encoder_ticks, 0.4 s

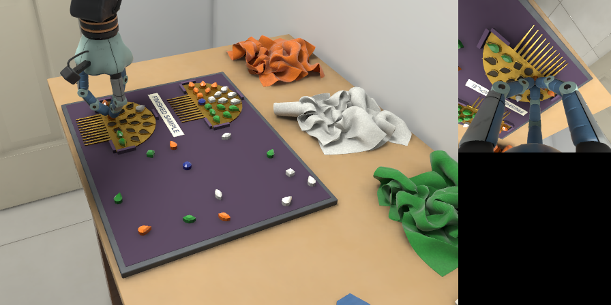R joints -38 41 89 -8 44 -58, 415 351 838, -1 0 -100, -21 98 0, 3, tips 0 -9 145, 9 5 145, -7 5 145. Torso joints 251. Base. Camera 278 -388 1335, 36 69 -63, 90 -43 3
1611,2517,3056,1959,2546,1385,3,0,-9,145,9,5,145,-7,5,145,251,0,0,2048

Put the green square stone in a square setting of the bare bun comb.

1637,2477,3084,1965,2554,1374,17,0,-17,146,15,8,146,-14,9,146,251,0,0,2048
